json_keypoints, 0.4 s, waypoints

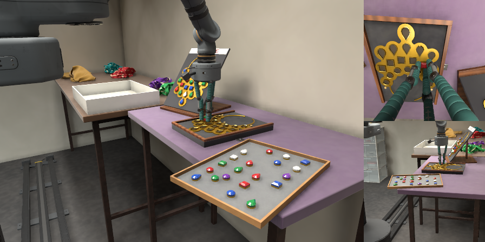R 633 139 41, -1 0 -100, -71 70 1, 19. Camera 98 -652 325, 46 84 -30, 87 -49 -3
{"arm": {"points": [634.1, 138.4, 161.0, 647.1, 125.0, 40.8, 619.0, 152.7, 41.2]}}

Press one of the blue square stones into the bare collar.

{"arm": {"points": [634.1, 139.1, 161.1, 651.7, 120.0, 40.8, 613.0, 158.3, 41.4]}}
